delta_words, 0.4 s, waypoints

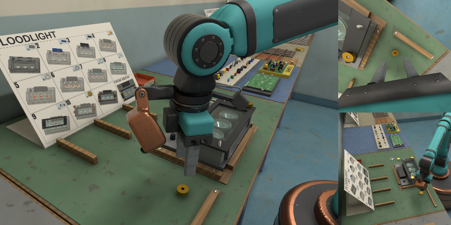R 43 299 366, 0 100 0, 23 0 -97, 44. Camera 388, 2 47 88, 100 -4 0

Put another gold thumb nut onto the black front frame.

R down 12 near 2 ccw 14
